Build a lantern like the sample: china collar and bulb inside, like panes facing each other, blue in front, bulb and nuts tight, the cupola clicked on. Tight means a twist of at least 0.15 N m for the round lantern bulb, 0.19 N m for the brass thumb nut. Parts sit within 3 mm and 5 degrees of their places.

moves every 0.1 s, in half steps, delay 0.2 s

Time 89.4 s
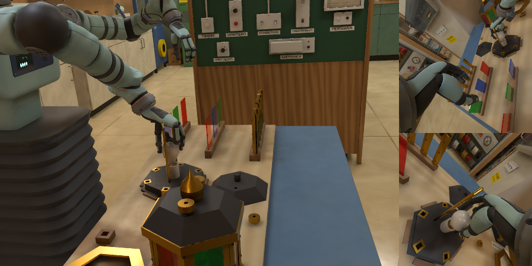C520 R474593478500600500593500464021t500516605i526562606m505537560e429510427 L482550562500600499435501576042t512488605i517433606m503434605e427530637

Rt511506499i492493499
Rt509507499i493492499
Rt505499500i496500500
Rt502497500i498502500
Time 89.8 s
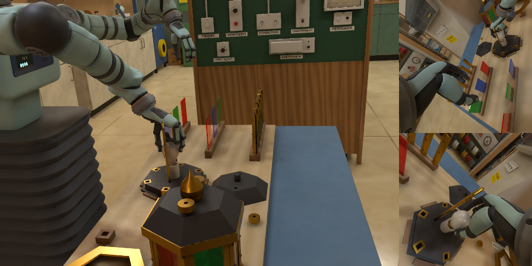C520 R474593478500600500593500464026t510513605i516565605m505537560e429510427 L482550562500600499435501576042t512488605i517433606m503434605e427530637

Rt501495500i499504500
Rt497496500i502503500
R498498498t491498500i509500500
Rt484503500i515497500
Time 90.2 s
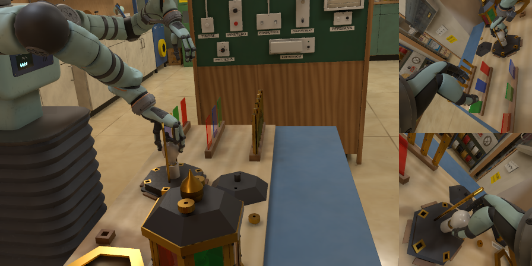C520 R474593478500600500593500464032t513509605i512569605m505537560e430510427 L482550562500600499435501576042t512488605i517433606m503434605e427530637

Rt483506499i516494500
Rt489508499i510493499
Rt498509500i503492499
Rt504510501i497490499
